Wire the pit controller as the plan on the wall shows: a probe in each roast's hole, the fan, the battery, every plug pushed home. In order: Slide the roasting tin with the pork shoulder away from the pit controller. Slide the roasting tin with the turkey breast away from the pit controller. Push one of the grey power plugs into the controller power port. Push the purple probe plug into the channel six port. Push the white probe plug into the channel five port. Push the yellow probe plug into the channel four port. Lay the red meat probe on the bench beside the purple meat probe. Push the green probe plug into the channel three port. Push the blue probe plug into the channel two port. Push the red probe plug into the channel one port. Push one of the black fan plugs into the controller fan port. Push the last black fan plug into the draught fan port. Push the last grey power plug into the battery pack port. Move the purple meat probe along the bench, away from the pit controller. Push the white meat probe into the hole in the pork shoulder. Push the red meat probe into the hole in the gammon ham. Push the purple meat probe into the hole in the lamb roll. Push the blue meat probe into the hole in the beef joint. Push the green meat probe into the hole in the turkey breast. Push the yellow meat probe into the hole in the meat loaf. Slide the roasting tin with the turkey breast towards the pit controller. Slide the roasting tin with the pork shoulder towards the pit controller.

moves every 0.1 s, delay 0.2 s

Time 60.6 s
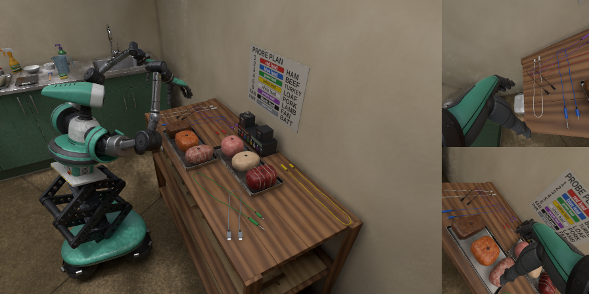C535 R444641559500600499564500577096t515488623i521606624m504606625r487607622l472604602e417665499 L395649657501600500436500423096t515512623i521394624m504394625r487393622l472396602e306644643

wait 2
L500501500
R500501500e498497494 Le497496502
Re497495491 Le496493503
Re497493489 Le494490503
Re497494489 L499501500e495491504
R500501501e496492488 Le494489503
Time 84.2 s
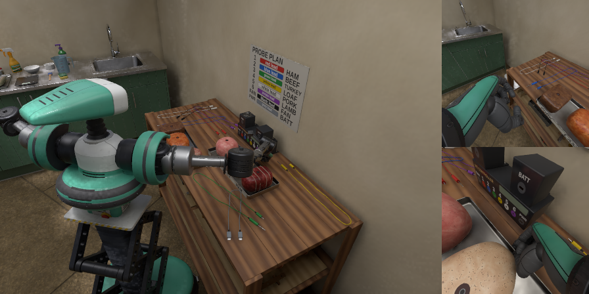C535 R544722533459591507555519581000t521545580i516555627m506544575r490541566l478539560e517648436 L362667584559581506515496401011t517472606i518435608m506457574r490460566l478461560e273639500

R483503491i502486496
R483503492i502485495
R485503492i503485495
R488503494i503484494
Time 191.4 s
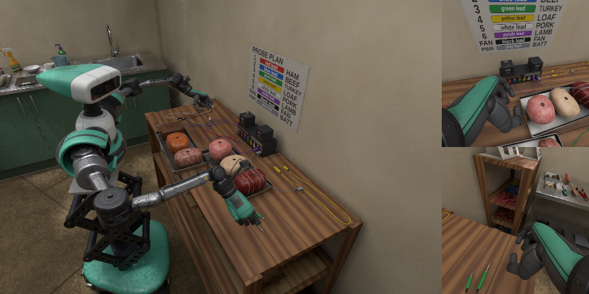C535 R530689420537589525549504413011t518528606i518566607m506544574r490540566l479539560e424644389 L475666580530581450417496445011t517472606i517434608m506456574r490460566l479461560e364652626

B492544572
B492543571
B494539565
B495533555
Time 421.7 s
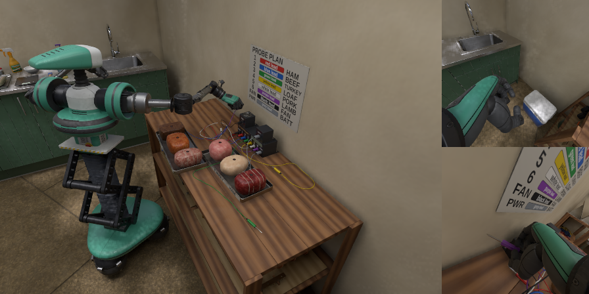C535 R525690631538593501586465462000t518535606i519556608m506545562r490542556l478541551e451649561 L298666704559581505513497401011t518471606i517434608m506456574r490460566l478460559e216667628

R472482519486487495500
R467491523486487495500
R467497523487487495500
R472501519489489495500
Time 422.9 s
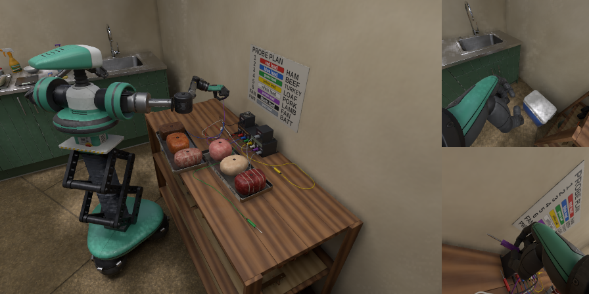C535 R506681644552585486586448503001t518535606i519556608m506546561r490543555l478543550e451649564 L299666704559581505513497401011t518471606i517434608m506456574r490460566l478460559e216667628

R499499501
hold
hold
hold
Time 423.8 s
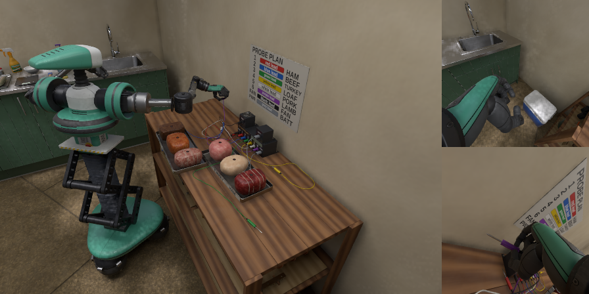C535 R506684645547588490588453502001t518535606i519556608m506545562r490544555l477542551e451650564 L298666704559581505513497401011t518471606i517434608m506456574r490460566l478460559e216667628

R497529509512496516500t502514492i503486491
R497529510512496516500t503517490i504484489
R497530510512496516500t502519488i504482487
R497530510512496516500t503521486i505480485
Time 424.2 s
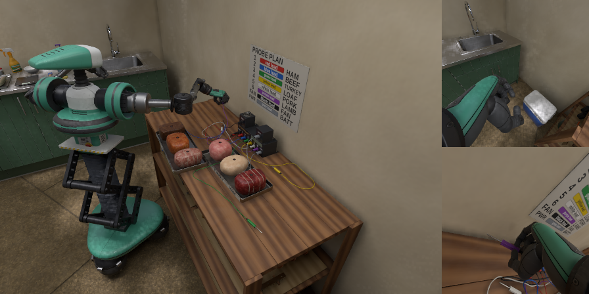C535 R504696650528596506596472501001t518535606i519556608m506545563r490543556l478542551e451650562 L298666704559581505513497401011t518471606i517434608m506456574r490460566l478460559e216667628

R498530509512496516500t503523484i505478483
R498531508511496516500
R498537508509497512500e500502503
R497541508505498507500
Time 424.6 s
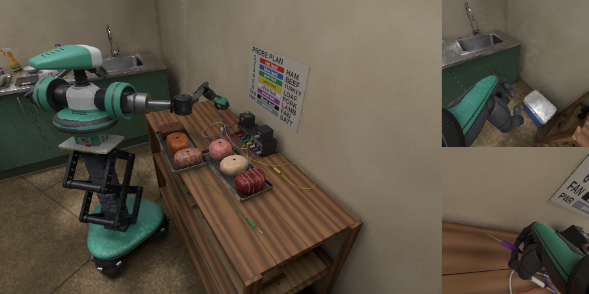C535 R502709655505597523600494503000t518535606i519556608m506545563r490543556l478542551e451651560 L298666704559581505513497401011t518471606i517434608m506456574r490460566l478460559e216667628

R498536506503499503500
R498529503
R500520500
R499515500t503519487i504481486m500500499r500500499
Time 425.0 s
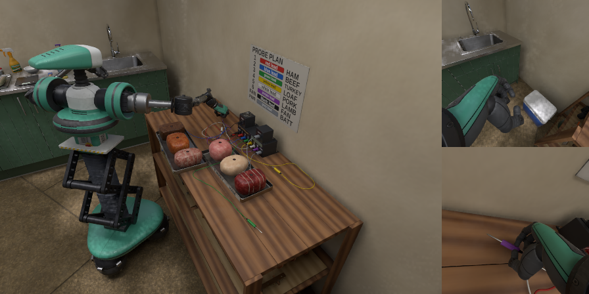C535 R501723657498596528600500505000t518535606i519556608m506545563r490543556l478542551e451653564 L299667704559581505513497401011t518471606i517434608m506456574r490460566l478460559e216667628

Rt502515491i503485490m500501498r500501498l500501499
R500502500t502511494i502489493
Rt502510495
R500500499m500500501r500499500
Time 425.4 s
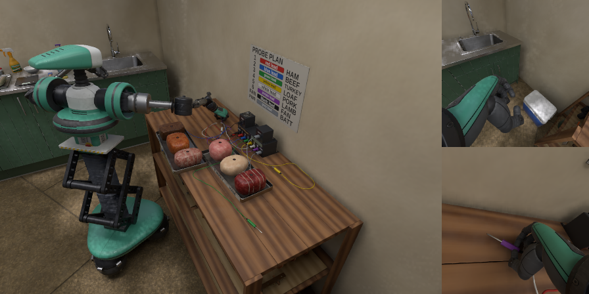C535 R501727658499596528600500505001t518535606i519556608m506546561r490544555l478543550e450654565 L298666704559581505513497401011t518471606i517434608m506456574r490460566l478460559e216667628

Rt501508496i501492495
Rt500503499i500497499m500500501r500500501
Rt499500500i500501500m500500499r500501500
Rt500499500i500501500
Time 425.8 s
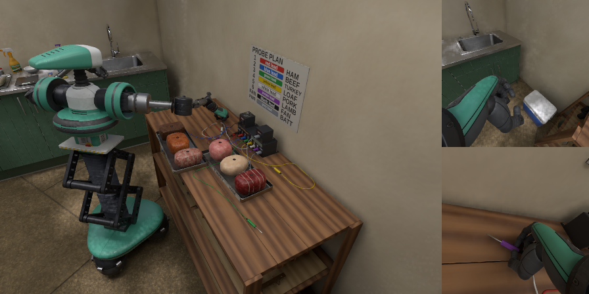C535 R501727657499596528600500505001t518534606i518556608m506546562r490543555l478543550e450654565 L298666704559581505513497401011t518471606i517434608m506456574r490460566l478460559e216667628

Rt500498500i500502500
Rt500497500i500502499
Rt500494500i499507499m500499503r500498502l500498502
Rt499494500i499507499m500497507r500499504l500499503
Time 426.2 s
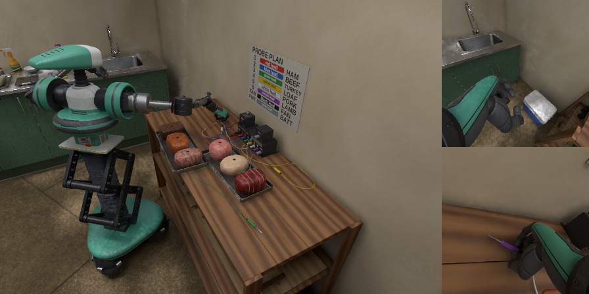C535 R501727657499596528600500505005t518532606i518559608m506546561r490544555l478543550e450654565 L298666704559581505513497401011t518471606i517434608m506456574r490460566l478460559e216667628

Rt499498500m500500507r500498504l501498504
Rm500501507r500498506l501498506
R500498500t500501500m500500506r500499503l501499503
R500493500m500499505
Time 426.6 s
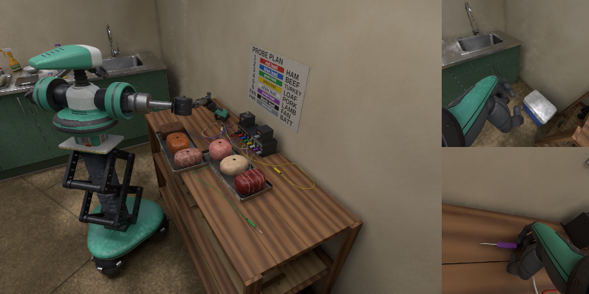C535 R501727657499596528600500505012t517528606i517566607m506545568r490542560l478540554e450654565 L298666704559581505513497401011t518471606i517434608m506456574r490460566l478460559e216667628

R499486501r500500502l500500502
R494476505499500500500m500500502l500500502
R487469511
R476470523501498500500r500500502l500500502
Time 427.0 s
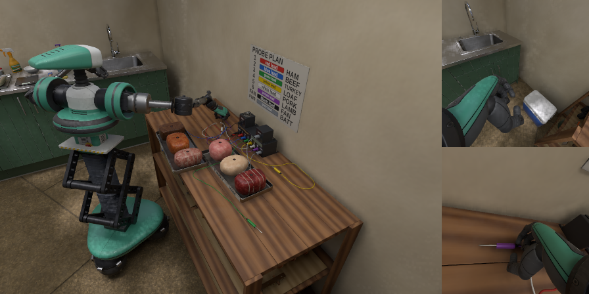C535 R500722658499596528600500505012t517528606i517566608m506544573r490541563l478540557e451653564 L299666704559581505513497401011t518471606i517434608m506456574r490460566l478460559e216667628

R467476532502495501500
R462480537503494501500r500500502
R462482537504494501500r500499501l501499501
R462482538504494500500e497498521
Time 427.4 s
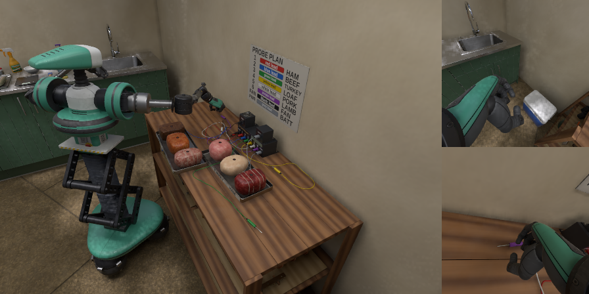C535 R488712669497595530600500510012t517528606i517566608m506544574r490541565l478540559e450653568 L298666704559581505513497401011t518471606i517434608m506456574r490460566l478460559e216667628

R462481538504494500500
R461481537503494501500
R461482537503493501500
R462482537504493501500
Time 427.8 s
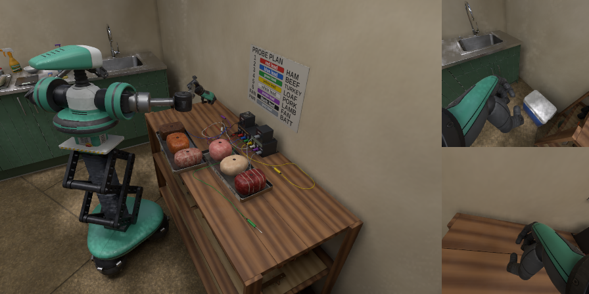C535 R473704685494594534598500518012t517528606i517566608m506544574r490540566l479539560e449653577 L298666704559581505513497401011t518471606i517434608m506456574r490460566l478460559e216668628

R464482536504494501500
R470486529503496501500
R477489522502497500500
R488494512502498500500
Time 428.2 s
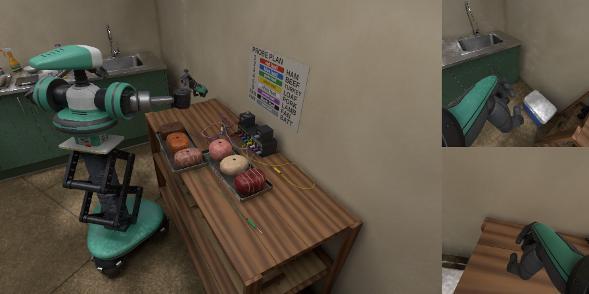C535 R458697699489592538596500526012t517528606i517566608m506544574r490540566l479539560e445653588 L298666704559581505513497401011t518471606i517434608m506456574r490460566l478460559e216668628

hold
hold
R500499499
hold
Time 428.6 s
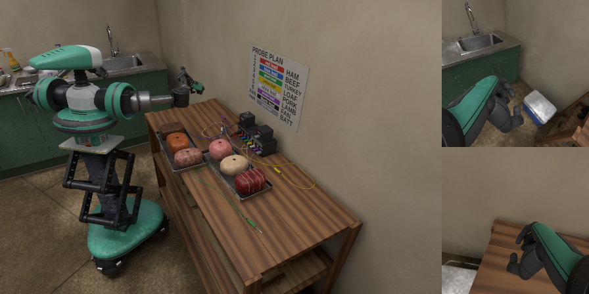C535 R455696702489591539596500528012t517528606i517566608m506544574r490540566l479539560e444654590 L298666704559581505513497401011t518471606i517434608m506456574r490460566l478460559e216668628

B495498491
B487495475
R502499498500500500500 B477493457
B470491444
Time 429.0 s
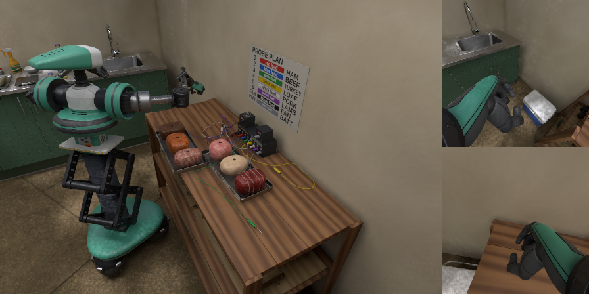C535 R459696697490592539597500525012t517528606i517566608m506544574r490540566l479539560e445654584 L302667704559581503510496401011t518471606i517434608m506456574r490460566l478460559e218668629

R501498495 B465489434
B463489429
B464490431
B468490439
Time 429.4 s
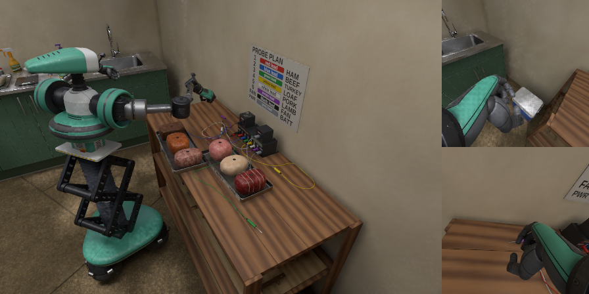C535 R482696655497591540600500508012t517528606i517566608m506544574r490540566l479539560e448654548 L329666690559581493492497400011t518471606i517434608m506456574r490460566l478460559e232668632

B475492451
B483494467
hold
hold
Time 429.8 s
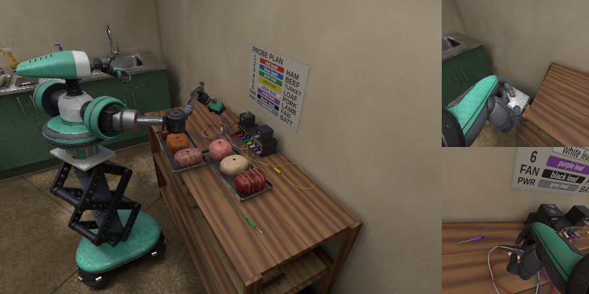C535 R494695620503591541600500494012t517528606i517566608m506544574r490540566l479539560e446654519 L348666676557581485478497402011t518471606i517434608m506456574r490460566l478460559e244668633

hold
hold
hold
hold
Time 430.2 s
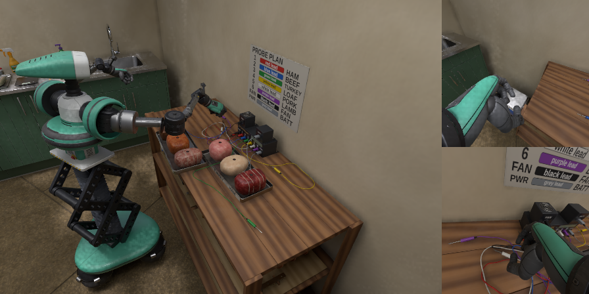C535 R494696620503592540600500493012t517528606i517566608m506544574r490540566l479539560e446654518 L348667677557581484478496403011t518471606i517434608m506456574r490460566l478460559e244668633

hold
hold
R500502501
R500509501
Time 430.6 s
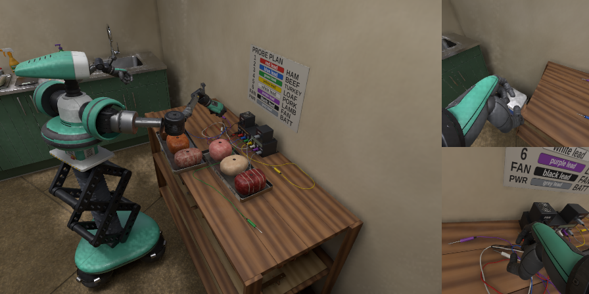C535 R494696620503591540600500493012t517528606i517566608m506544574r490540566l479539560e446654518 L348666676557581484478497403011t518471606i517434608m506456574r490460566l478460559e244668633

R501520501
R501532501
R501540501
R501538502
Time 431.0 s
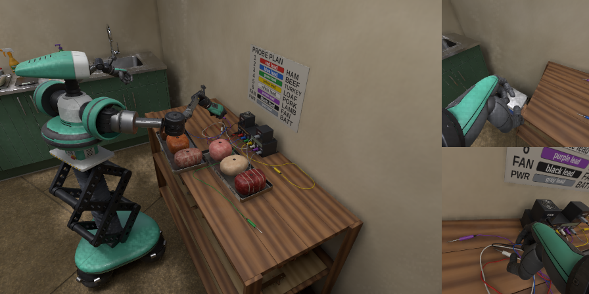C535 R495703620503591540600500493012t517528606i517566608m506544574r490540566l479539560e445656519 L348666676557581484478497403011t518471606i517434608m506456574r490460566l478460559e244668633

R500532501
R500525500
R500520500
R500511500
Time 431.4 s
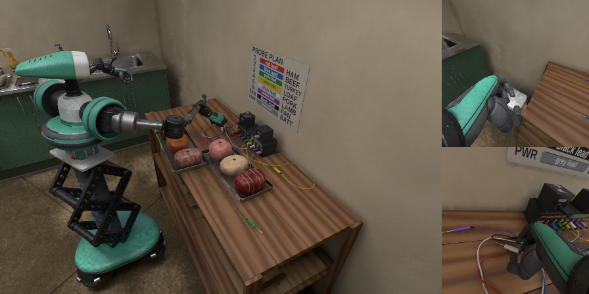C535 R495717621503591540600500493012t517528606i517566608m506544574r490540566l479539560e444661521 L348666676557581484478497403011t518471606i517434608m506456574r490460566l478460559e244668633

hold
hold
hold
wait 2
R500500498
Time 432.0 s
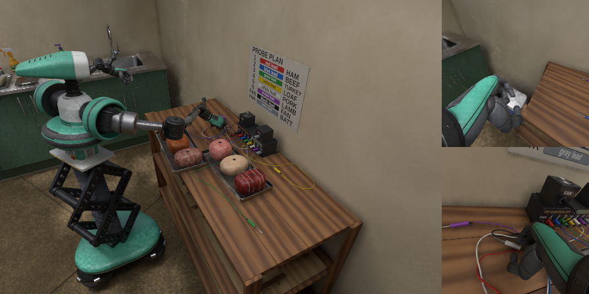C535 R495720621503591540600500493012t517528606i517566608m506544574r490540566l479539560e444662522 L348666676557581484478497403011t518471606i517434608m506456574r490460566l478460559e244668633

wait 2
R500499500
hold
R500501500
R501508500500501499500e500499502
R503515499500501497500
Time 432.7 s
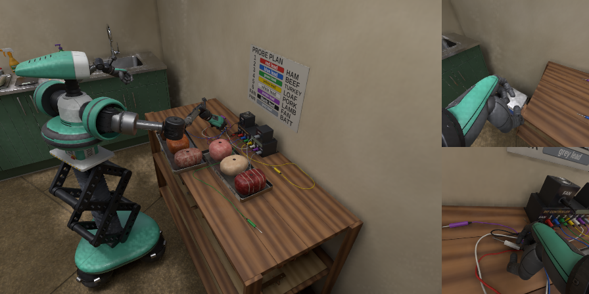C535 R495720621503591540600500493012t517528606i517566608m506544574r490540566l479539560e444662521 L348666676557581484478497403011t518471606i517434608m506456574r490460566l478460559e244668633

R508516499
R510513499500501499500
R509511500
R505512499
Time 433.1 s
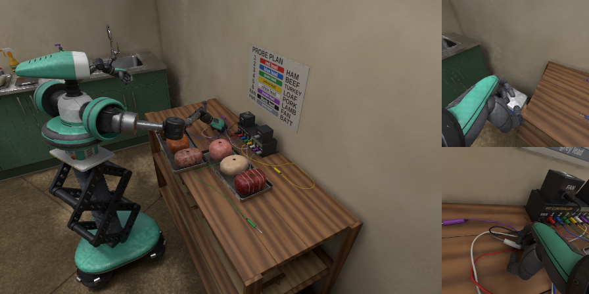C535 R498725620506591540600497492011t517528606i518565606m506544574r490540566l479539560e443663523 L348666676557581484478497403011t518471606i517434608m506456574r490460566l478460559e244668633

R502511499i500501502
Ri500500501
hold
hold
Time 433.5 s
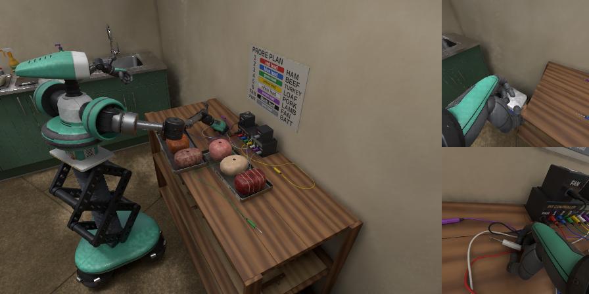C535 R499728620506591541600497491011t518528606i518566608m506544574r490540566l479539560e443664524 L348666676557581484478497403011t518471606i517434608m506456574r490460566l478460559e244668633

hold
Rt499500501
hold
Rt499505500i500495500
R501501500t500505500
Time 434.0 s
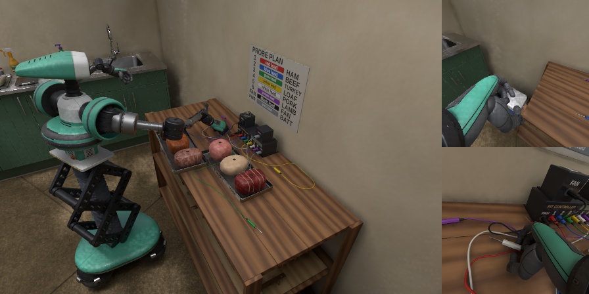C535 R499728620506591541600497491011t518528606i518566608m506544574r490540566l479539560e443664524 L348666676557581484478497403011t518471606i517434608m506456574r490460566l478460559e244668633

Ri501495500
Ri501495500
R500500500i501495500
Rt500502501i500499500
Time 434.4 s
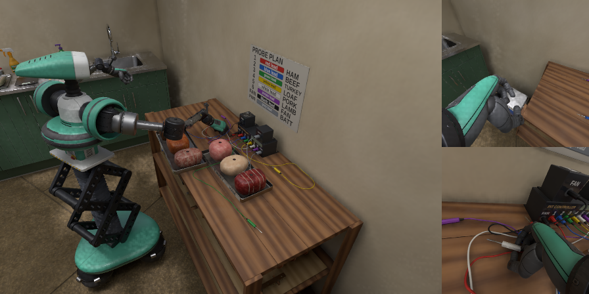C535 R499728620506591540600497491005t518533606i518561608m506544574r490540566l479539560e443664524 L348666676557581484478497403011t518471606i517434608m506456574r490460566l478460559e244668633

R500498500
R500494500t500507496i501491495m500500499r500500499l500501499
R500489500t502516490i504482489m500500497r500500497l500500497
R500483500t503523484i506476483l501500497
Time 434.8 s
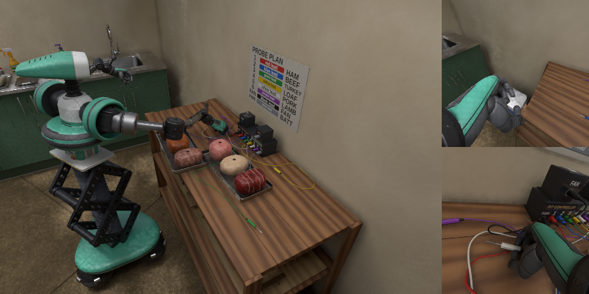C535 R499727620506591540600497491003t518534607i518560608m506544574r490540566l479539560e443664524 L348666676557581484478497403011t518471606i517434608m506456574r490460566l478460559e244668633

R500481500t503523485m500500497r500500497l501500497
R500480500i505478484m500500497r500500497l501501497
R500484500m500500497
Rm500500497r500500497l500500498
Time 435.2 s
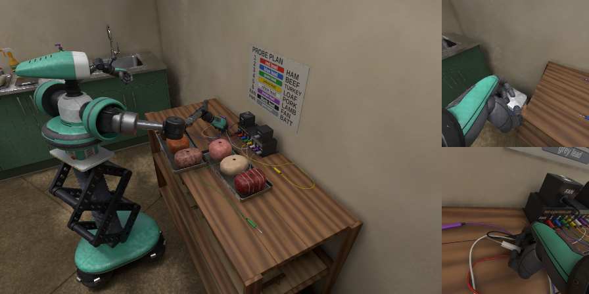C535 R499721620506591540600497491000t518536606i519557607m506544570r491540562l479539556e444662522 L348666676557581484478497403011t518471606i517434608m506456574r490460566l478460559e244668633

R500498500m500500497r500500497l500500498
hold
Rt502522484m500500497r499501498l500501498
R500496500498499499500
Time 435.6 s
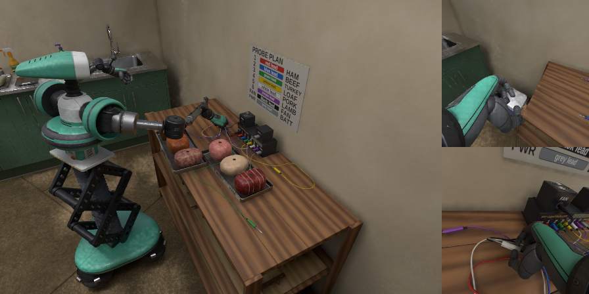C535 R499718620506591540600497492000t519536606i519557608m506544566r491540558l479540553e444661522 L348666676557581484478497403011t518471606i517434608m506456574r490460566l478460559e244668633

R499488500494497498500
R497479500490495496500m500501498r500501499l500501499
R496472500486494495500
R495468499484493494500e501483509
